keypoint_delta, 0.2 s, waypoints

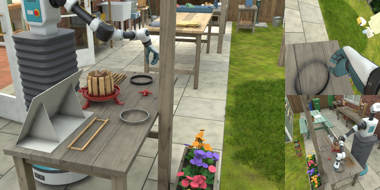R 49 617 2006, -18 97 -13, 87 22 43, 16, tips 15 31 124, 21 62 125, 4 63 126, -13 63 122, -28 65 109. Base. Camera 1509, 0 40 92, 100 1 0

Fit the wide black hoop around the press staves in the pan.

R488512516507498478508501492t500500500m500500500r500500500l500500500 B500500500
